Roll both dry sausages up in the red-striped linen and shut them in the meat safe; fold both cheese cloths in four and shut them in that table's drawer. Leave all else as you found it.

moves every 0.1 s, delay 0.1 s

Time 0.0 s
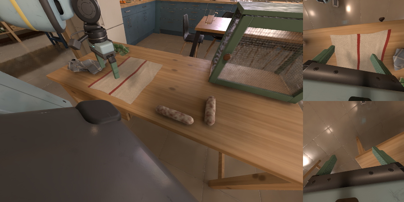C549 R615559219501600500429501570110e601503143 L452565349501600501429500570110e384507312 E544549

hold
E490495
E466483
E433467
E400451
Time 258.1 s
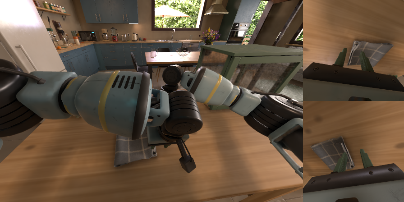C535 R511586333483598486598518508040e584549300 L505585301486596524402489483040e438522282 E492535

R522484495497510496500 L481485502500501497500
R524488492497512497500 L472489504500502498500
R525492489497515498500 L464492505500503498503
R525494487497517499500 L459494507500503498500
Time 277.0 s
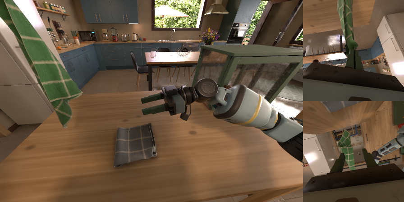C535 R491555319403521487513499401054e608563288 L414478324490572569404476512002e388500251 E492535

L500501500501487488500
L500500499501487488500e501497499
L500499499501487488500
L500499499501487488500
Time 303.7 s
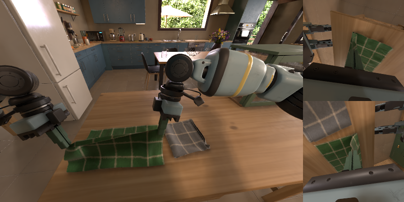C535 R506575307481595475509476403002e590530297 L430577297526594480492523597002e370544249 E492535

R499518520494500499500 L498515518494500500500
R499518520494500499500 L499516518494500499500
R500518519495500500500 L500515516494500499500
R500517518495500500500e488509504 L499515515494500500500
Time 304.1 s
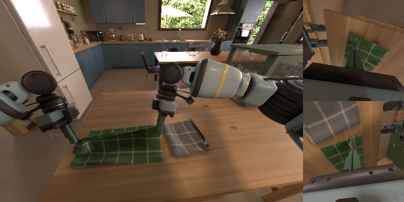C535 R506582316482592466508467406002e585536300 L429584305527592471492532594002e375547256 E492535

R500516517495500500500 L499514514495500500500
R499515516495500499500 L499513512496500500500
R500513513496500499500 L499511510496500500500
R500511510497501499500 L500509508496500500500
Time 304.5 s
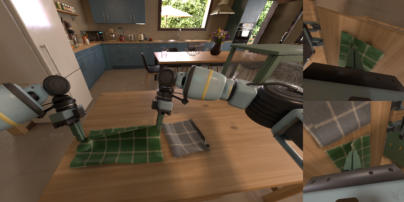C535 R506589323482589459508460409002e579540301 L429589311528589464493540591002e381550262 E492535

R500508507498501500500 L500506506
R500505505499500500500 L499504504499500501500e504497504
R500502503 L499502502
hold
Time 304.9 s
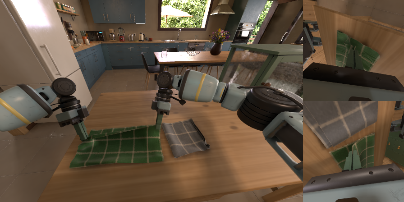C535 R506593326482588456508457410002e575543302 L429592314528587460492543590002e384551265 E492535

hold
hold
R500501501499500500500 L500501501
R500502503 L500502503499500500500
R500503506 L500503505
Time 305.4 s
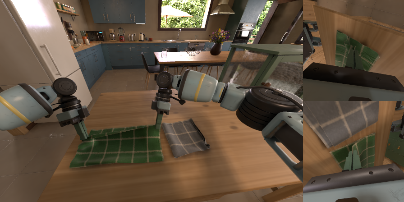C535 R506593327483588456508456410002e575543302 L429593314527588460492543590002e384550265 E492535

R501503509 L500504507
R500505512499500500500 L500505509499500500500
R500506513 L501506510
R500507513499501499500 L500507510499500500500
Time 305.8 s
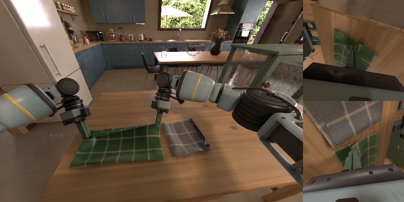C535 R506595330483587455508455411002e572545303 L429594317528587459492545589002e387551268 E492535

R500507512 L500507510499501500500
R500507511499500500500 L500506510499500500500
R500507509 L501506509499500500500
R500506507499500500500 L500505507
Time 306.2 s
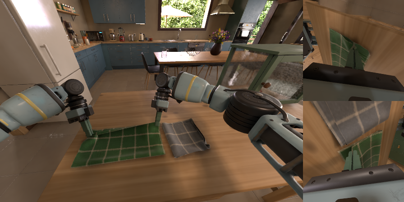C535 R506598335483587453507454412002e566547303 L430597322528586457493546588002e392552271 E492535

R499505506 L499504505499500500500
R500504504 L499503503
R500503502 L500502502
R500501501
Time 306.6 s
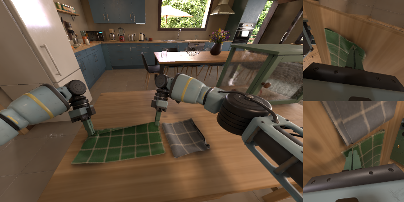C535 R506600338483586452507453412002e562548303 L430599324528585456493547588002e396553273 E492535

hold
hold
hold
R500500501
R500500501500500500510 L500500501500500500510
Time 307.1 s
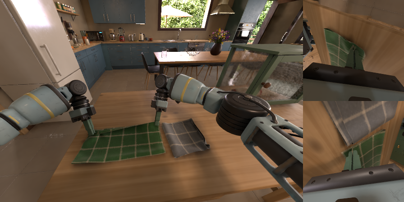C535 R505600338483586452507453412002e561548303 L430599324528585457493547588002e396553273 E492535

R500499501500500500508 L500499501501500500508
R500498502501500500516 L500498501501501500511
R500497502 L499497502501501500500
R500497502502500500513 L500498503502500500515
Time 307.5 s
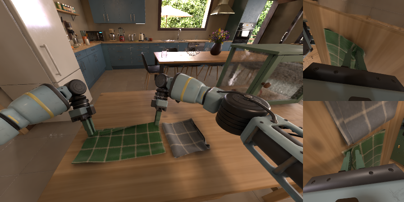C535 R505599339483587453507454412018e561548303 L430598325528586457493546588019e396552273 E492535

R499497503503500500500 L500498505503500501500
R499497505504500500500e501493500 L499498507504500501500
R499497507505500500500e501492500 L499498511507500501500
R499497510507500501503 L498499516509500501500
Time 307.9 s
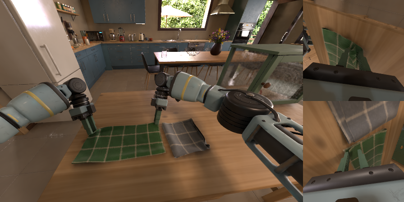C535 R505598341483589457507458410026e561546303 L429598327527588462493541591029e396552274 E492535

R499497511508500501500 L498499520511500501500
R498495512510500501500 L499498522513500501503
R499493509511502501500 L500495520513501501500
R501490505511504501506 L501492517512502501503
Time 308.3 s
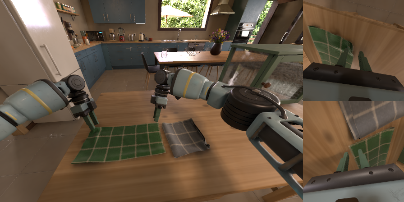C535 R505597345482593469508470405029e563543303 L429597336526594477492525596032e396550274 E492535

R504487499511506501500 L504487512511504501500e495490497
R506483494511508501505 L506484507510505501505e493487496
R508481489511509501500 L508481504509506502500e494489495
R508481485511511501500 L510481502508507502500
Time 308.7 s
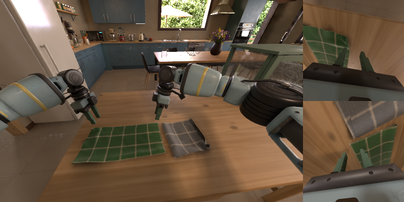C535 R506590344478597488498487401040e575538302 L431591340523597491498510600040e394546273 E492535

R507484482509513501500 L513483501507509502500
R506488480506514501500e526485490 L516487500505511502500
R505493478504516502500e521487491 L520492500503513502500
R504497477502518502500e519489491 L523496500502515502500
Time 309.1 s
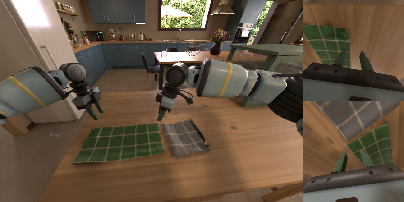C535 R509585337476597505478499402040e589532298 L437585341519598497512500599040e394543273 E492535

R504500475501518501500e514493493 L526499499501517502500
R503499475500519501500e514494493 L526498500501517502500
R504500475500519501500e510494494 L525499499501517502500
R504500476500519501500e509492494 L525499499501516502500
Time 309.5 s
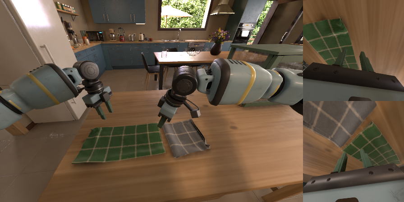C535 R511584326476596513452500412040e596528294 L447584340515599495536499593040e401542277 E492535

R504500475500519501500e508491494 L525499499501516502500
R503500475500519502500 L526499500501517502500
R503501477501518502500 L527500499501517502500
R502502481501517501500 L528501499501517503500
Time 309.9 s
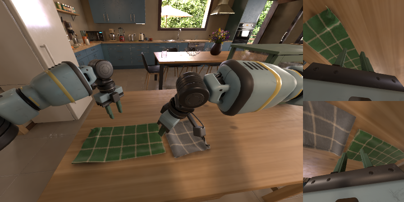C535 R512583315479595521430500429040e599524292 L459583340510599493559499581040e409541280 E492535

R500504486500517501500 L531503499502518503500
R498505490499516502500 L533505499502518503500
R497506493500515502500 L535506499502518502500e528497506
R496507495500514502500 L537507498503518502500
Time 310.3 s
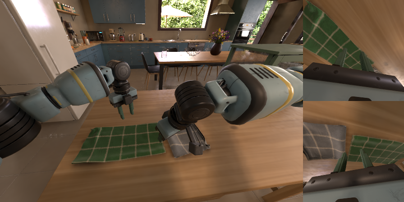C535 R512585310482595526414498448040e599523292 L472585339504600494578501563040e420541283 E492535

R496508497500514502500 L537506498503518503500
R496508497500514502500 L536508498503518503500
R496507497500513502500 L537507498503519503500
R496507497500513502500e490498503 L536507498503519503500
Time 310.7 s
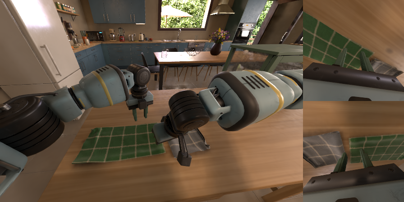C535 R510589308485594530406496467040e595524294 L488588339499600498592502539040e433541285 E492535

R496507498500512501500 L533506498502516502500
R497505498500511501500 L528505499502513502500
R498503498500508501500 L520503500502510501500e519496498
R499503499500504501500 L513503499501507501500
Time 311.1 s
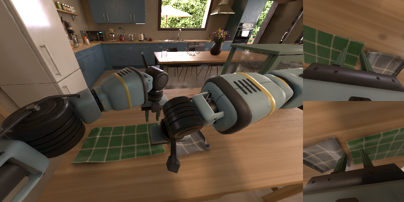C535 R509591307489594532401494484040e590523295 L502590338495600501598505517040e447541285 E492535

R499502500500502500500 L506501500
hold
hold
hold
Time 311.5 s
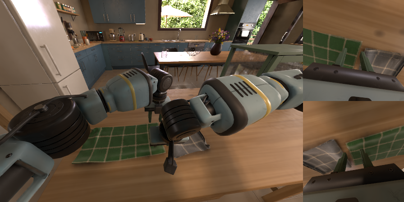C535 R508592307490594533401494487040e589523296 L504591338494600502599505513040e450541285 E492535

R500501500 L500501500
R500503500 L501503500
R500506501 L501506500500501500500
R500509502499500501500 L502509501
R500511502499501501500 L502511501500501500500
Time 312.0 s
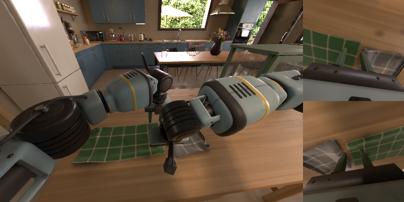C535 R508593307490594533401494487040e589524296 L504592338494600502599505513040e450542285 E492535

R500512502 L502512500
R500512501 L501511500501501500500
R500510501 L501510501
R500509501 L500509501
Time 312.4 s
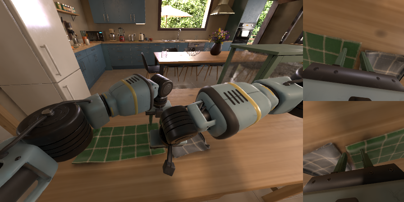C535 R508598308489594532401493488040e589528297 L505597338494600503599505512040e451544285 E492535

R500508500 L501509500
R500507500 L500508500
R500506500 L500506500
R500504500 L500504500
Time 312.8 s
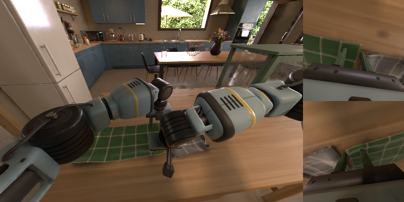C535 R508602308489594532401493488040e589530297 L505601338494600503599505511040e451546285 E492535

R500503500 L500502500
R500504500499500500500
hold
L500501500
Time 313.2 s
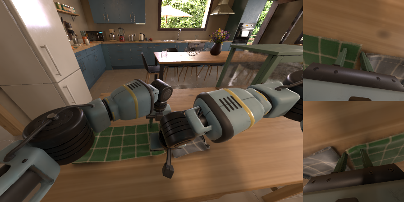C535 R508602308489594532401493488040e588530298 L505602338494600503599505511040e451547285 E492535

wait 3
L499501500
R499503500500500501496 L499502500500500500496
R498503500 L498502500
R496503499499500501494 L497502500500500500496
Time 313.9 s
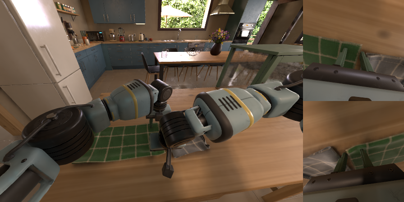C535 R509602309490594532401494488037e588530298 L505602338495600504599505512036e450547285 E492535

R495503499 L497502500
R495503499499500501495 L496501500499500501495
R495503499
R495502500500500502494 L496501500500500500495
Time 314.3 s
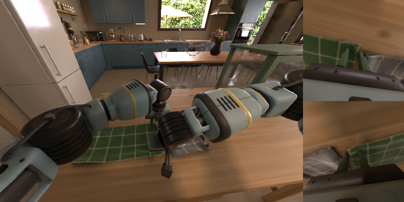C535 R508602308491594532401494488028e587530298 L504602338495600503599505512028e449547285 E492535

R495502500
R495502500500500501496 L497501500500500500495
R496502500 L497501501
R496502500499499501494 L497502501500500501495
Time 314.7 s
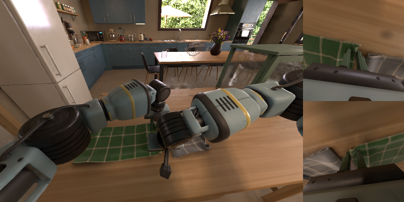C535 R507602308490594532401494489019e586530298 L503602338495600503599505512018e448547285 E492535

R496502500 L497501500
R497502499500500501495 L498502500500500500496
R497502499 L497502500
R498502499499500500495 L498502500500500500497
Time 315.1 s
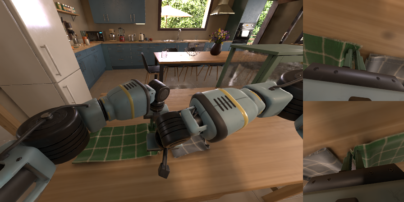C535 R506602308489594532401493488012e586531299 L502602338494600503599505512010e447547285 E492535

R498502499 L498502501
R498504499499500500495 L498502501500500500495
R498505498 L497502501
L497502501
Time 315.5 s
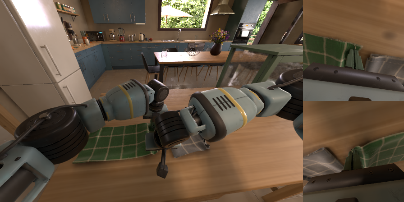C535 R504602308489594532401492488002e585531299 L501602338495600503599505512002e446547285 E492535

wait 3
L499502501
hold
hold
L500500501499500501500
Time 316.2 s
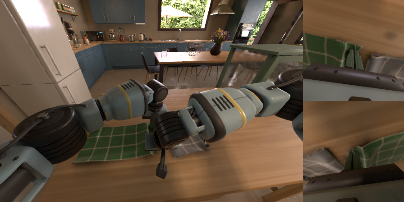C535 R504602308489594532401492488002e585531299 L501602338495600503599505512002e446547285 E492535

L500498502498500501510
R500504499 L501496502498500502506
L502495501498500502514
L503496500
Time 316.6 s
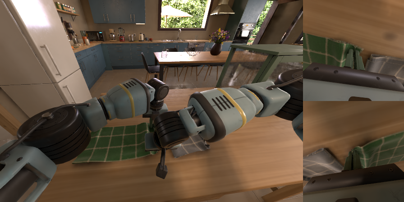C535 R504602308489594532401492488002e585531299 L501601338492600500599508511006e448547285 E492535

L503498501499500501523
L503499501
L503499501500500500511
L503499501
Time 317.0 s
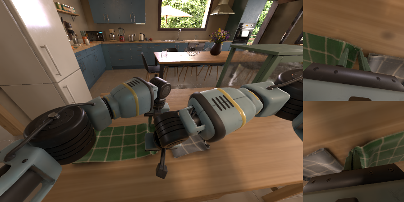C535 R504602308489594532401492488002e584531299 L502600338491600499599509511036e452546284 E492535

L503499501500500500505
L503500500
L502500500
hold
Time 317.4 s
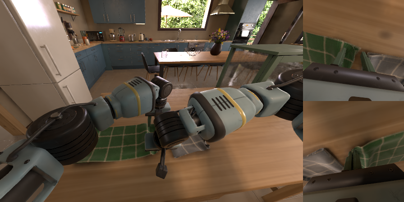C535 R504602308489594532401492488002e584531299 L503600338491600499599509511046e454546284 E492535

hold
L500501498
L500502496
L500504495
L500505495
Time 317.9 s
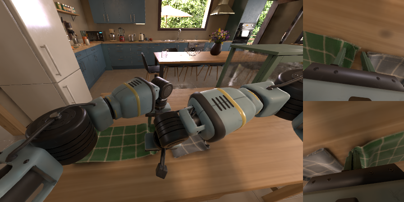C535 R504602308489594532401492488002e585531299 L504600337491600499599509511046e453546284 E492535

L500505496
L500505498500499500496
L499504500
L498503500500500501496
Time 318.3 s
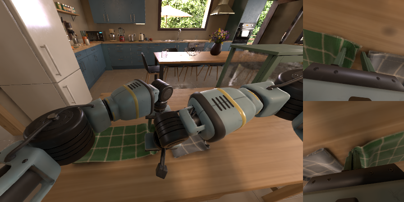C535 R504602308489594532401492488002e585531299 L504602336491600499599509512042e451547285 E492535

L497503500
L496503500500500501495
L496503500
L496503500499500502495
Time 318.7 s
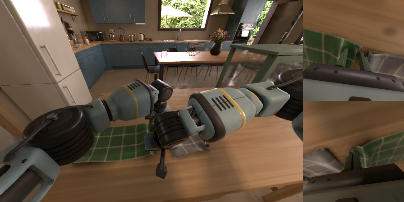C535 R504602308489594532401492488002e584531299 L503602336491600499599509512034e450548285 E492535

L495503500
L495503500500500502495
L494503500
L495503500499500502495
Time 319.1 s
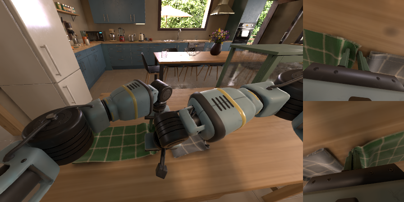C535 R504602308489594532401492488002e584531299 L503602336491600499599509512025e450548285 E492535

L495503500
L495503500500500502494
L495503500500500503500
L495503500499500503495
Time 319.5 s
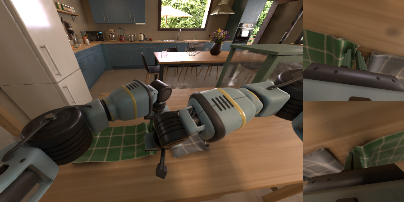C535 R504602308489594532401492488002e584531299 L502602335490599499599510512015e449548285 E492535

L495503500
L496503500500500502497
L495503500
L495503500499500502495
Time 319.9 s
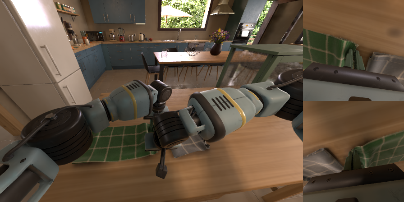C535 R504602308489594532401492488002e584531299 L501602335488599499599512512007e450547285 E492535

L495503500499500502500e502497501
Re498499500 L497502500500500502500
hold
hold
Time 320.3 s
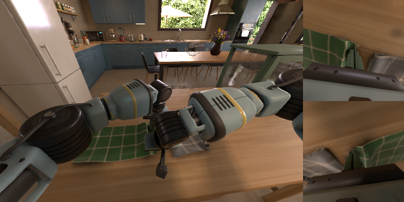C535 R504602308489594532401492488002e584530299 L499602335486599499598515512002e450546285 E492535

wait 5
R500503499 L499501500
R500501499500500499500 L498499500
R500498499 L499496501500500499500
R499494499500500499500 L500492501500500498500
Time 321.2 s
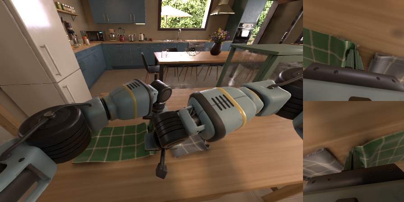C535 R504602308489594532401493488002e584529299 L499602335485599498598515512002e449546285 E492535

R499490500499500498500 L500488500500500498500
R499488500 L499487500500500498500
R498488500500500498500 L499487500500500497500
R498488500 L499487500500500497500
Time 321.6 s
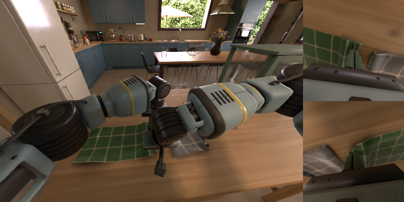C535 R504598308491595531401494488002e583527298 L499597335488599499599512512002e448544285 E492535

R499489500500500499500 L499488500500500497500
R499491499500500499500 L500491500
R499494500 L500494500500500499500
R499496500 L500496501500500499500
